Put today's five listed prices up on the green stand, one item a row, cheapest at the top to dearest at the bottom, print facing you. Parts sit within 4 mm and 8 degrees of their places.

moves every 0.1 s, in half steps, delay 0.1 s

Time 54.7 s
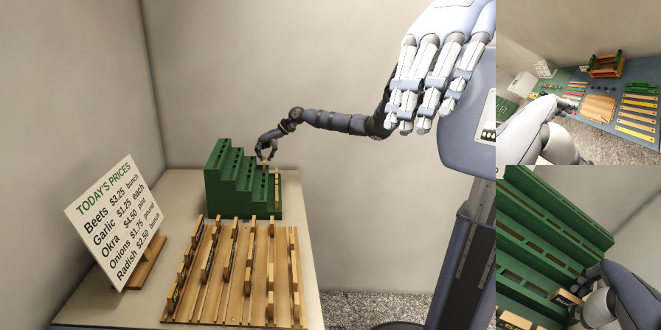C525 R511630548487599498402487513018t514531624i524564626m506564625r490542556l478541551e610588509 L548528341500600500572500570096t515512623i521394624m504394625r487393622l472396602e628499310

R501478411500500497500t501498500i500501500r500499504l500499503
R501504400r500500503l500499506
R501516397500498497500r500501504
R501516397500496494500e511530471
R501516397500496494500r500500502
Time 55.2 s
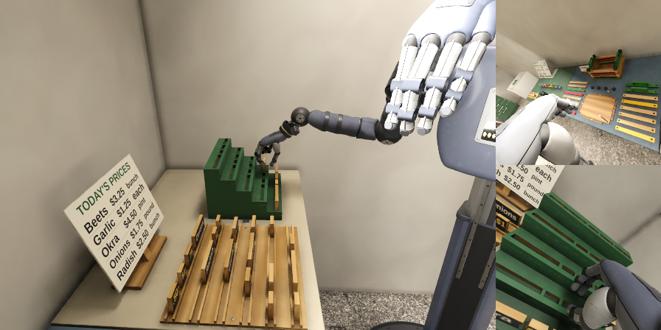C525 R511627523489599499401489512023t515529624i524566626m506566625r490541563l478539559e617591505 L548528340500600500572500570096t515512623i521394624m504394625r487393622l472396602e628499310

R501518397499498493500r500500502
R501516397500496492500r500499501
R502516398502496493500r500499501
R502516398502496493500r500499501
R502518398500498494500
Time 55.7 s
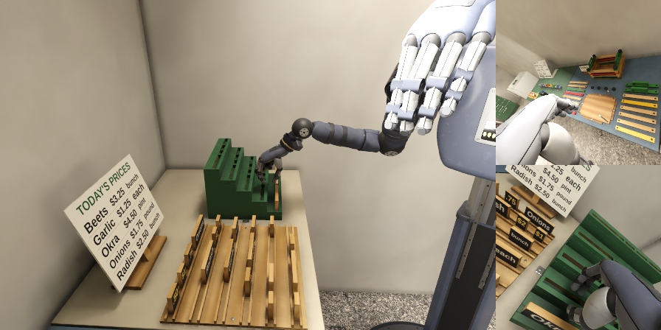C525 R512632495496600500401496509023t515528624i524566626m506566625r490540565l478539559e617598498 L548528340500600500572500570096t515512623i521394624m504394625r487393622l472396602e628499310

R501518397500498494500
R501516397500498494500
R501518400
R502522404e484522469
R502528424e487508490
